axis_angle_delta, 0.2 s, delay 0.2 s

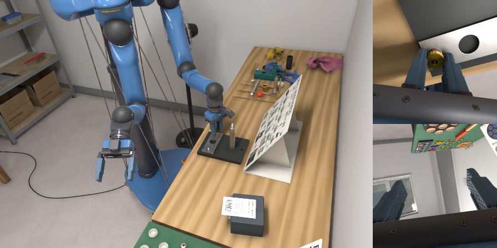R 279 -656 1039, 31 -85 -42, 94 34 0, 94. L 425 -105 831, 2 -1 -100, -49 -87 0, 27. Base. Camera 802 -1102 1717, -37 70 -61, 91 40 -10

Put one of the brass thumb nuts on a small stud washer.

right position: 0.0 0.0 0.0
left position: 0.0 0.0 0.0; rotation: 0.33 -0.29 0.90 0.1; gripper: 4.2
base: 0.0 0.0 0.0
